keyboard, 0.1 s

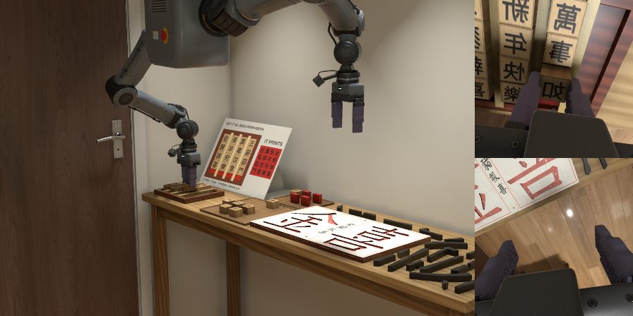R 306 310 2054, 0 100 0, 41 0 -91, 94. L -198 635 2788, 0 100 -1, 62 -1 -78, 33. Base. Camera 692, 0 19 98, 100 2 0

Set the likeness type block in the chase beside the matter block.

L> f3 w1 x33
